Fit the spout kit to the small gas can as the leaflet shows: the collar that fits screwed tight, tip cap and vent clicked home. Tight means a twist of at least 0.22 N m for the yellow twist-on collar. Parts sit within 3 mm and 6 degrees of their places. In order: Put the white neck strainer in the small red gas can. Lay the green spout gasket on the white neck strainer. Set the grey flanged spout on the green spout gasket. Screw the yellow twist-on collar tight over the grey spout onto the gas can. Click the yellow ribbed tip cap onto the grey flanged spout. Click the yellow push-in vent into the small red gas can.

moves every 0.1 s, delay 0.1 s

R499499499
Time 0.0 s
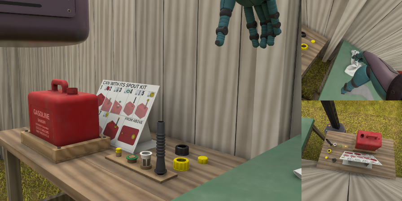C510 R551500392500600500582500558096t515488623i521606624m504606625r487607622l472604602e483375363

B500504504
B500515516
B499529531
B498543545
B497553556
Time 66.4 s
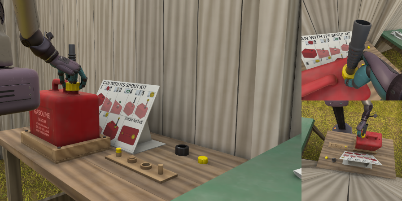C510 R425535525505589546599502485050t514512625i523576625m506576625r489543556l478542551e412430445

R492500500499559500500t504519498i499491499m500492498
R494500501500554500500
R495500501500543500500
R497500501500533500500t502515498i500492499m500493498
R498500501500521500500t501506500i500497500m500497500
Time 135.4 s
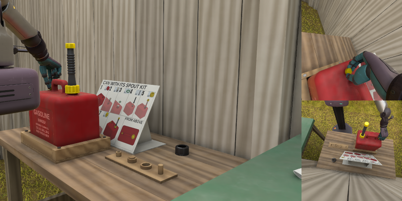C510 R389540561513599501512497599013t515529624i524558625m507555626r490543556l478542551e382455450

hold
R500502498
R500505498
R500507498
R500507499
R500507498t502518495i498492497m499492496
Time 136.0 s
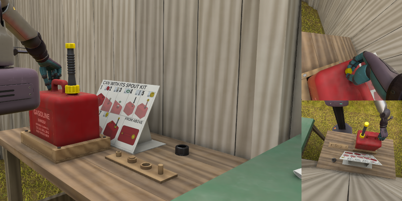C510 R389541561513599502512497599013t515529624i524557625m507555626r490543556l478542551e382456450

R500506498t502520494i498491497
R500502498t503522493i498490496m499491496
R500499498
R500496499
R500494499
R500494499
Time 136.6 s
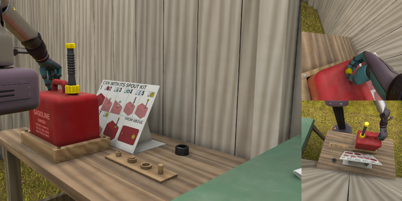C510 R389541561513599501512497599012t515529624i524557625m507555626r490543556l478542551e382456450

hold
hold
Rt501512497i498494498m499495497
Rt500501500i500499500m500499500
Rt500498500i500502500m500502500
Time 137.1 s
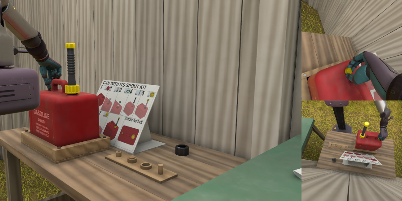C510 R389541561513599501512497599013t516529625i524558625m506555626r490543556l478542551e382456450

Rt500496500i500504500m500504500
Rt500492499i500510499m500514499r500499502l500499501
Rt500492499i500511499m500515499r500498504l500499503
Rt500498500i500508500m500510499r500499503l500499503
Rr500499506l501499505
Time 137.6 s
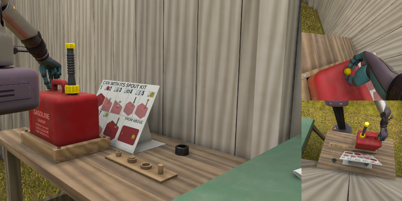C510 R389540561513599501512497599034t515520624i524568625m507569625r490541559l478541553e382455450

Rt500503500r500499505
Ri499500500r500500504l500500503
Rr500500502l500500502
Rr500500502l500500502
hold
hold
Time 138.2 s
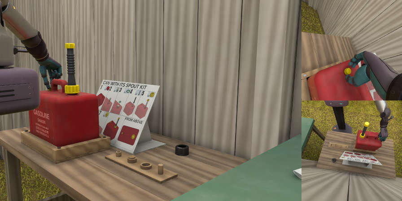C510 R389540561513599501512497599033t516523624i523570625m507571625r490541565l478540559e382455450

R501490498l500499501
R501481498
R501468496
R500460492
R501457483l501500500e496471481
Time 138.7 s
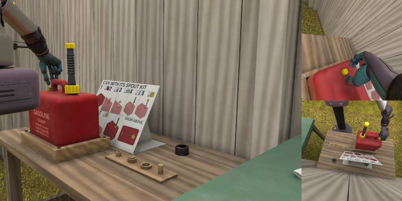C510 R389532560512599501512497599033t516523624i523570625m507571625r490541566l478539560e382451448

R502459472
R505467458
R505474447
R506481442
R505486444
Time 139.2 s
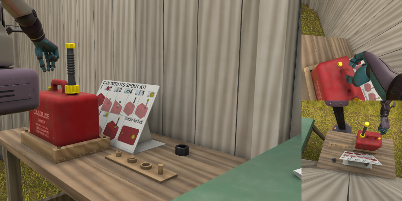C510 R391519544512599502512496599033t516523624i523570625m507571625r490541566l479539560e380433434

R505490454
R504493466
R502496480
hold
hold
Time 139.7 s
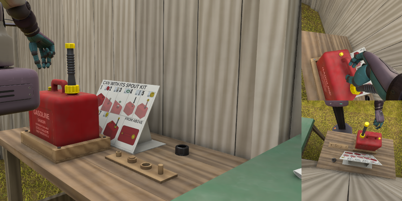C510 R393517531513599502512497599033t516523624i523570625m507571625r490541566l479539560e380425424

R501499498
hold
hold
hold
hold
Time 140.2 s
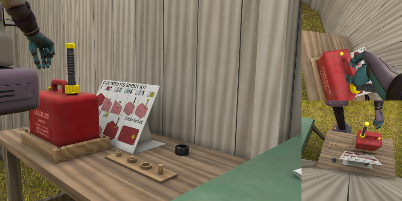C510 R393517531513599501512497599033t516523624i523570625m507571625r490541566l479539560e380425424

hold
hold
hold
hold
hold
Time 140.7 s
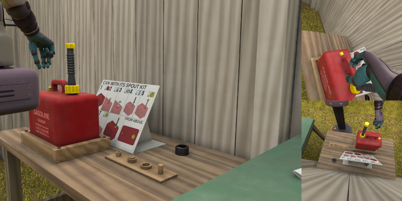C510 R393517531513599501512497599033t516523624i523570625m507571625r490541566l479539560e380425424

done
